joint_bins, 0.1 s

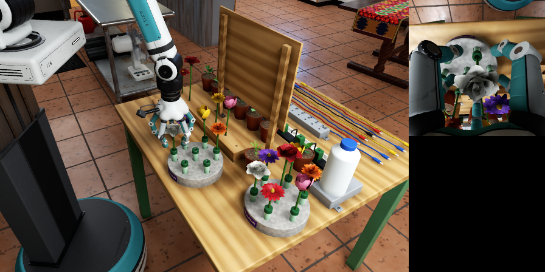R joints 3 44 116 1 19 -73, 505 -24 951, 0 1 -100, 37 93 1, 82, tips 0 -49 146, 47 -15 146, 29 40 146, -29 40 146, -46 -15 147. Torso joints 880. Base. Camera 669 -820 1578, -6 79 -61, 100 8 1

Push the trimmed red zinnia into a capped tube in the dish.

128 127 128 128 129 128 133 128 128 128 128 128 128 128 128 128 128 128 128 128 128 128 128 128 128 128
